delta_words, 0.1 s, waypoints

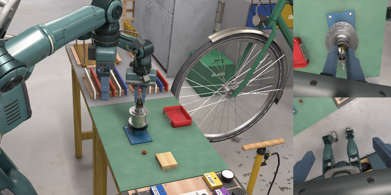R -77 488 859, 0 100 0, 5 0 -100, 110. L 23 733 1192, 0 100 0, -100 0 3, 17. Base. Camera 904, 3 52 85, 100 -7 0

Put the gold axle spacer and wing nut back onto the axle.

R down 1 L right 1 cw 50 close 9 B500500500
